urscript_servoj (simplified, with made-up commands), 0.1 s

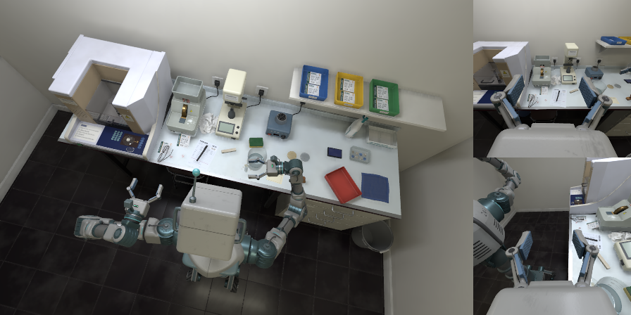R joints 58 30 -13 111 -61 85 -19, 395 -87 386, -16 96 -23, 99 15 -7, 73. L joints 70 99 33 144 -72 91 56, 186 314 535, 100 -2 -7, -3 -100 -3, 96. Torso joints 381. Base. Camera -35 -48 1496, 39 3 -92, 20 -98 5
right: servoj([1.0127, 0.5245, -0.2246, 1.9305, -1.0597, 1.4809, -0.3302])
right: rq_move(61)
left: servoj([1.2198, 1.7233, 0.5697, 2.5070, -1.2645, 1.5828, 0.9782])
left: rq_move(0)
set_torso([0.381])
set_base([0.000, 0.000, 0.0000])

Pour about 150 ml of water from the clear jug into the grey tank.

right: servoj([0.9208, 0.6001, -0.2175, 2.0038, -1.1682, 1.4585, -0.3270])
right: rq_move(77)
left: servoj([1.2200, 1.7226, 0.5692, 2.5049, -1.2660, 1.5840, 0.9764])
set_base([0.000, 0.000, -0.0002])
